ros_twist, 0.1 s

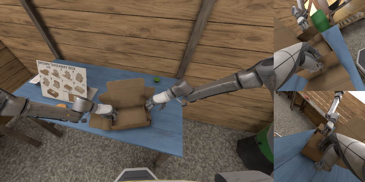R 508 -141 121, -1 13 -99, -5 99 13, 53, tips 13 16 134, 25 85 135, 6 85 135, -11 87 131. L 493 146 52, -1 -19 -98, -12 97 -19, 0, tips 18 -46 134, 26 -58 131, 5 -60 131, -11 -34 101. Base. Camera 130 -5 765, 65 -3 -76, -5 -100 0

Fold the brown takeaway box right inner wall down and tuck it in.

right_twist: {linear: {x: -0.005, y: 0.001, z: 0.004}, angular: {x: 0.00, y: 0.00, z: 0.00}}
right_gripper: {position: 0.054}
right_thumb: {thumb_x: 0.000, thumb_y: 0.000, thumb_z: 0.000}
right_index: {index_x: 0.000, index_y: 0.000, index_z: 0.000}
right_middle: {middle_x: 0.009, middle_y: 0.000, middle_z: 0.002}
right_ring: {ring_x: 0.000, ring_y: 0.000, ring_z: 0.000}
left_twist: {linear: {x: 0.000, y: 0.000, z: 0.000}, angular: {x: 0.00, y: 0.00, z: 0.00}}
left_gripper: {position: 0.000}
left_thumb: {thumb_x: 0.000, thumb_y: 0.000, thumb_z: 0.000}
left_index: {index_x: 0.000, index_y: 0.000, index_z: 0.000}
left_middle: {middle_x: 0.000, middle_y: 0.000, middle_z: 0.000}
left_ring: {ring_x: 0.000, ring_y: 0.000, ring_z: 0.000}
cmd_vel: {linear: {x: 0.000, y: 0.000}, angular: {z: 0.00}}
